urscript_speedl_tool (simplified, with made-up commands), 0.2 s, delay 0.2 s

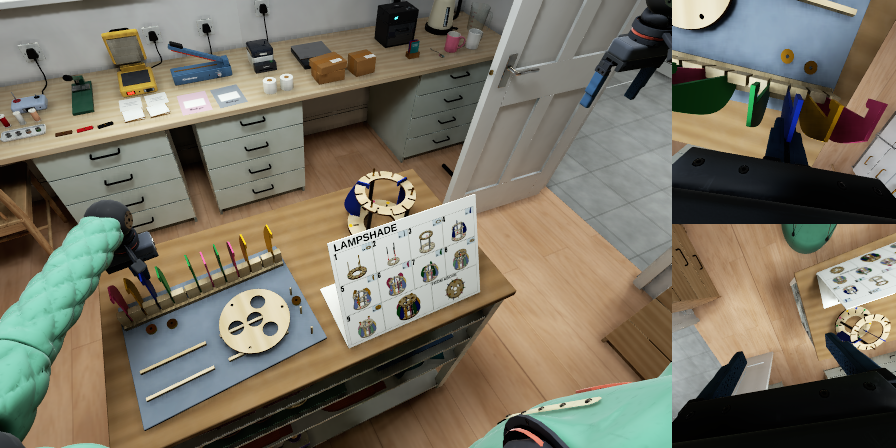R 599 433 745, 0 100 0, -95 0 -31, 110. L -453 832 531, 0 100 1, -88 0 -48, 3. Base. Camera 970, 2 76 65, 100 -3 0

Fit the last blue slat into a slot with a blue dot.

right: speedl(in_tool([0.000, 0.000, 0.000, 0.00, 0.00, 0.00]), a=5)
right: rq_move(0)
left: speedl(in_tool([-0.001, 0.000, -0.236, 0.00, 0.00, 0.00]), a=5)
left: rq_move(255)
set_base([0.000, 0.000, 0.00])
